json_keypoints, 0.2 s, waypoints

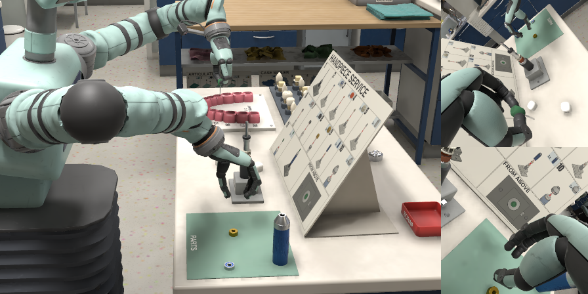R 464 -224 76, 3 -2 -100, 100 0 3, 25, tips 13 20 105, 20 58 105, 5 58 105. L 455 129 185, 0 0 -100, -34 94 0, 4, tips 15 -27 90, 16 -48 92, 5 -38 54. Base. Camera 367 -1280 642, 6 91 -40, 100 -6 0
{"right": {"points": [461.0, -221.8, 195.6, 441.3, -224.1, 75.1, 486.8, -224.0, 76.3], "thumb": [13.0, 20.2, 104.8], "index": [20.5, 58.2, 105.2], "middle": [5.5, 58.3, 105.3]}, "left": {"points": [454.7, 128.9, 304.7, 451.1, 139.7, 184.7, 459.1, 117.6, 184.8], "thumb": [14.9, -26.8, 90.1], "index": [15.7, -48.0, 91.5], "middle": [5.4, -37.8, 54.1]}, "base": [0.0, 0.0, 0.000]}

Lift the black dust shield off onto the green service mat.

{"right": {"points": [460.9, -222.0, 195.5, 434.9, -224.3, 74.8, 493.0, -224.1, 76.3], "thumb": [12.5, 2.6, 105.3], "index": [17.4, 78.4, 106.3], "middle": [4.5, 40.1, 85.6]}, "left": {"points": [454.7, 128.9, 304.7, 451.7, 138.0, 184.7, 458.5, 119.2, 184.8], "thumb": [15.3, -29.9, 89.1], "index": [16.0, -43.7, 89.2], "middle": [5.4, -37.3, 54.4]}}
